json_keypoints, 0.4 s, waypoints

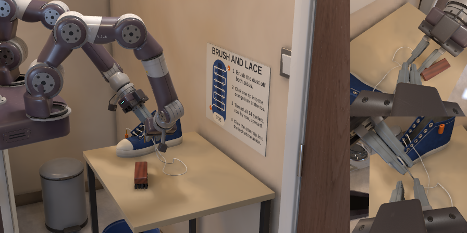R 419 -170 124, 12 74 -66, 97 -22 -8, 24. L 427 -135 161, 29 -64 -71, -91 -42 0, 6. Base. Camera -353 -1557 782, 50 80 -35, 85 -53 -1
{"right": {"points": [404.5, -258.9, 203.0, 397.2, -165.1, 125.3, 439.9, -174.9, 121.9]}, "left": {"points": [391.6, -58.9, 246.2, 415.2, -140.5, 160.5, 438.7, -129.8, 160.6]}, "base": [0.0, 0.0, 0.000]}

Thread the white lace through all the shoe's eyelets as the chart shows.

{"right": {"points": [414.6, -255.6, 203.6, 408.1, -162.0, 125.6, 450.9, -171.8, 122.7]}, "left": {"points": [392.8, -65.7, 246.5, 432.3, -140.3, 160.1, 453.8, -124.1, 160.2]}, "base": [0.1, 0.2, 0.000]}
